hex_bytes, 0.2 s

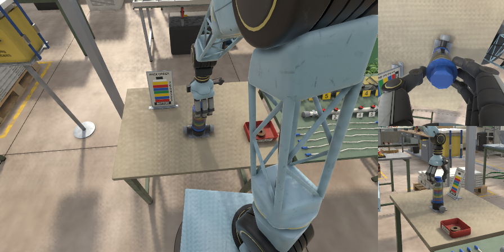R 53 620 549, 0 100 0, 26 0 -97, 67, tips 0 -44 176, 30 34 178, 0 46 178, -30 35 178. Camera 827, 0 82 58, 100 0 0

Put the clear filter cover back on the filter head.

800800800800800800A5B80070C82780087381A8008C081980086780D
